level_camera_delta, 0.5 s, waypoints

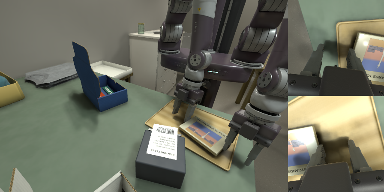R 161 349 437, -14 98 -10, -60 0 80, 51. L 287 348 259, -13 98 -12, -60 2 80, 51. Base. Camera 379, 1 52 86, 100 -2 0

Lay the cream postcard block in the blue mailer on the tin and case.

R502475497499500499501 L499476503501500500501
